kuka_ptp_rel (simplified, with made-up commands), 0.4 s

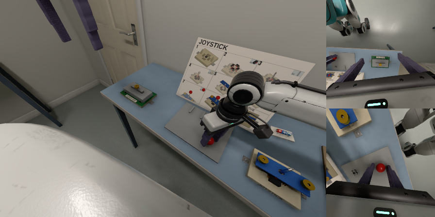R joints 88 21 -91 104 88 -89 36, 401 -39 26, 0 -1 -100, -74 68 0, 46. L joints 2 135 13 92 136 -99 11, 355 415 330, 0 0 -100, 0 100 0, 128. Torso joints 328. Base. Camera 140 35 444, 59 30 -75, 45 -89 0

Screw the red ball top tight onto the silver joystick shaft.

R: PTP_REL {A1 0.02, A2 -0.11, A3 0.02, A4 -0.04, A5 0.02, A6 -0.03, A7 0.07}
R: GRIP(43.3)
